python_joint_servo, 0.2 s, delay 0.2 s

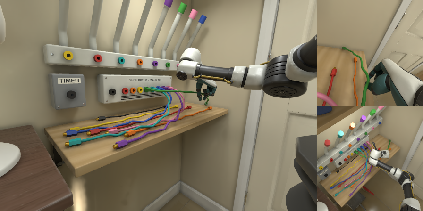R joints 15 60 85 16 -112 129, 344 -697 869, 13 -28 -95, -75 -65 9, 0, tips 15 36 124, 16 57 126, 6 44 74, -10 40 66, -22 39 59. Torso joints 255. Base. Camera 239 68 979, 40 -89 -20, -91 -41 3
arm.servo_j([0.265, 1.050, 1.490, 0.273, -1.958, 2.244])
arm.gripper.move(0.000)
arm.move_thumb(0.015, 0.036, 0.124)
arm.move_index(0.016, 0.057, 0.126)
arm.move_middle(0.006, 0.044, 0.074)
arm.move_ring(-0.010, 0.040, 0.066)
arm.move_little(-0.022, 0.039, 0.059)
torso.move(0.255)
base.move(0.000, 0.000, 0.000)

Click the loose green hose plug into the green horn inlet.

arm.servo_j([0.298, 1.007, 1.498, 0.067, -1.958, 1.961])
arm.move_index(0.016, 0.058, 0.126)
arm.move_middle(0.006, 0.043, 0.073)
arm.move_ring(-0.009, 0.040, 0.066)
base.move(0.000, 0.000, 0.001)
